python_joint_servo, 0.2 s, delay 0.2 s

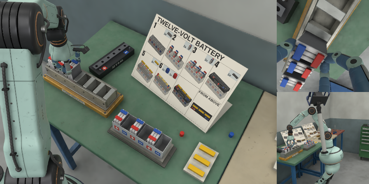R joints -39 18 106 -6 49 -138, 357 288 141, 0 0 -100, -100 -1 0, 35, tips 0 -58 146, 6 7 144, -5 7 144. Torso joints 280. Base. Camera -59 -336 938, 49 34 -80, 57 -82 1
arm.servo_j([-0.675, 0.323, 1.857, -0.113, 0.859, -2.405])
arm.gripper.move(0.035)
arm.move_thumb(0.000, -0.058, 0.146)
arm.move_index(0.006, 0.007, 0.144)
arm.move_middle(-0.005, 0.007, 0.144)
torso.move(0.280)
base.move(0.000, 0.000, 0.000)

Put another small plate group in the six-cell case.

arm.servo_j([-0.645, 0.181, 1.844, -0.098, 1.005, -2.236])
arm.gripper.move(0.020)
arm.move_thumb(0.000, -0.028, 0.142)
arm.move_index(-0.010, -0.012, 0.129)
arm.move_middle(0.011, -0.013, 0.128)
